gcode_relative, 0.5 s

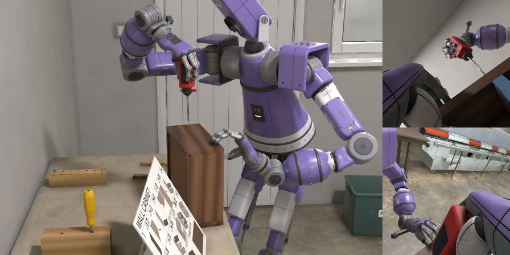R 386 -44 464, -23 10 -97, 10 99 8, 33, tips -3 21 121, 21 65 124, 5 73 126, -14 67 122. L 401 72 252, 82 -58 0, 2 3 -100, 34, tips 15 -22 124, 21 -71 126, 4 -71 126, -12 -72 122. Base. Camera 1644 1007 791, -74 -61 -29, -64 77 -1

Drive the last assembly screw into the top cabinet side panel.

T1 G91 G1 X55.5 Y-100.1 Z-1.1 A-4.2 B0.6 C-19.7 S17.7
T1 M100 (thumb) -1.1 -0.4 -0.1
T2 G91 G1 X-40.6 Y29.2 Z0.6 A0.0 B0.0 C0.0 S34.2
